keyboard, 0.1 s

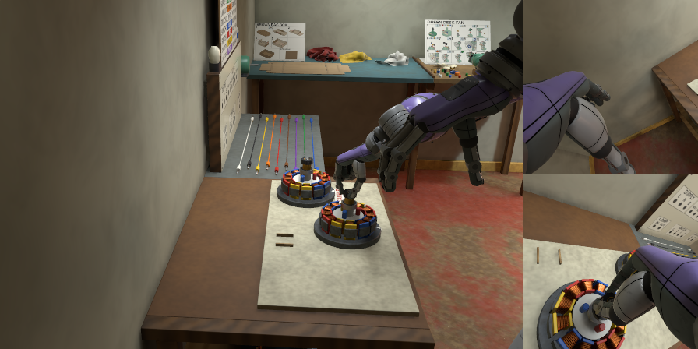R 222 554 1189, -1 100 -1, -75 0 67, 7, tips 26 33 123, 16 65 125, 6 45 63, -10 43 56. L 223 270 627, 0 100 0, 100 0 0, 96, tips 15 12 123, 21 -106 124, 4 -106 125, -13 -107 122. Base. Camera 684, 0 39 92, 100 -1 0

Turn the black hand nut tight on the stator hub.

R> e2 x7 thumb -2 0 -1
